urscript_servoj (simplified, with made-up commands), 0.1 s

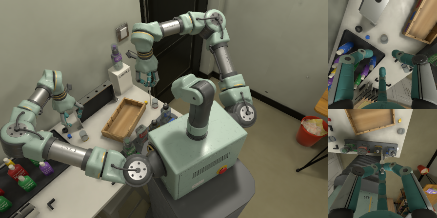R joints 125 15 -90 101 -94 114 -36, 385 -12 1232, 1 -3 -100, -9 -100 3, 7, tips 0 -11 146, 10 6 146, -11 6 146. L joints 119 52 -118 95 -104 101 -87, 503 337 1087, -1 -1 -100, -7 -100 1, 51, tips 0 33 146, 29 -17 146, -29 -17 146. Torso joints 415. Base. Camera -306 306 1958, 56 -31 -77, -51 -86 -2
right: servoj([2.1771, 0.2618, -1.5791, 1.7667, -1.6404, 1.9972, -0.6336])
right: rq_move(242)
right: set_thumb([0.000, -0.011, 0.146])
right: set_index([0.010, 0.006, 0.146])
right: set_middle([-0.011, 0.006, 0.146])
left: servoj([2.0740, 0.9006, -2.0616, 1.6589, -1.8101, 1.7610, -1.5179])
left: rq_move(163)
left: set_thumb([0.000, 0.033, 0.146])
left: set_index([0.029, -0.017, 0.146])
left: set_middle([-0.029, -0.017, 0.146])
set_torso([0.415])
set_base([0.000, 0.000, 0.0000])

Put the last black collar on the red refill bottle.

right: servoj([2.1895, 0.1299, -1.5080, 1.7422, -1.6021, 1.9859, -0.4984])
right: rq_move(255)
right: set_thumb([-0.002, 0.002, 0.140])
right: set_index([-0.004, -0.003, 0.137])
right: set_middle([0.006, -0.005, 0.135])
left: servoj([1.9702, 0.8327, -2.0819, 1.3880, -1.7857, 1.7012, -1.8153])
